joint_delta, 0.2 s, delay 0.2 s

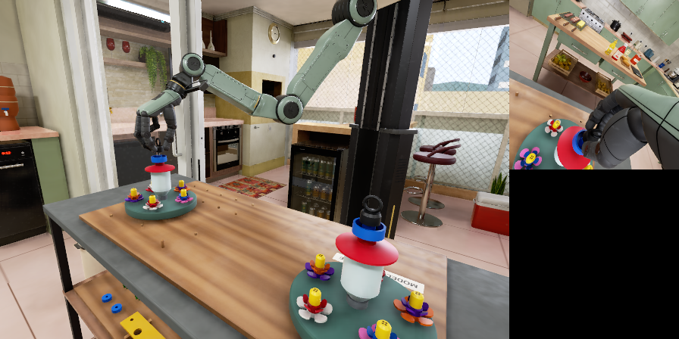R joints 3 29 88 13 -82 -20, 744 31 209, 1 0 -100, 94 34 1, 19, tips 20 36 148, 31 74 150, 8 74 150, -13 51 67. Torso joints 816. Base. Camera 725 826 345, -33 -91 -26, -94 33 3

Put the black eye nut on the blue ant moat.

R502502494501503498485t501512497i499495499m500494497r500499501 B500500500
